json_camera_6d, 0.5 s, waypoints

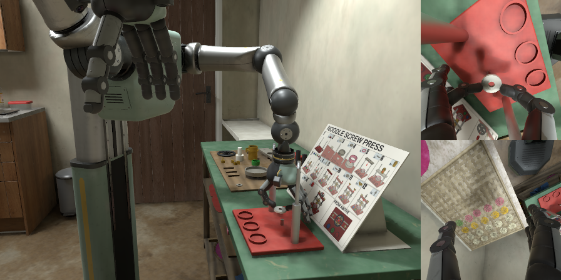R -97 -60 397, 1 97 22, 33 -21 92, 126, tips 0 -75 145, 23 74 147, 0 74 147, -23 74 147. L 207 203 920, 0 97 23, -89 -11 44, 27, tips 0 24 129, 23 -80 145, 0 -21 130, -23 -79 145. Base. Camera 469, -1 -98 -22
{"right": {"position": [-0.097, -0.060, 0.397], "rotation": [-0.945, -0.068, 0.321, 0.328, -0.214, 0.920], "gripper": 0.126, "thumb": [0.000, -0.075, 0.145], "index": [0.023, 0.074, 0.147], "middle": [0.000, 0.074, 0.147], "ring": [-0.023, 0.074, 0.147]}, "left": {"position": [0.207, 0.203, 0.920], "rotation": [-0.457, 0.210, -0.864, -0.889, -0.105, 0.445], "gripper": 0.027, "thumb": [0.000, 0.024, 0.129], "index": [0.023, -0.080, 0.145], "middle": [0.000, -0.021, 0.130], "ring": [-0.023, -0.079, 0.145]}, "base": [0.000, 0.000, 0.000]}

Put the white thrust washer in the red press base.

{"right": {"position": [-0.097, -0.060, 0.397], "rotation": [-0.945, -0.068, 0.321, 0.328, -0.213, 0.920], "gripper": 0.126, "thumb": [0.000, -0.075, 0.145], "index": [0.023, 0.074, 0.147], "middle": [0.000, 0.074, 0.147], "ring": [-0.023, 0.074, 0.147]}, "left": {"position": [0.206, 0.216, 0.923], "rotation": [-0.457, 0.209, -0.865, -0.889, -0.098, 0.446], "gripper": 0.012, "thumb": [0.000, 0.020, 0.127], "index": [0.023, -0.079, 0.145], "middle": [0.000, -0.014, 0.128], "ring": [-0.023, -0.079, 0.145]}, "base": [0.000, 0.000, 0.000]}
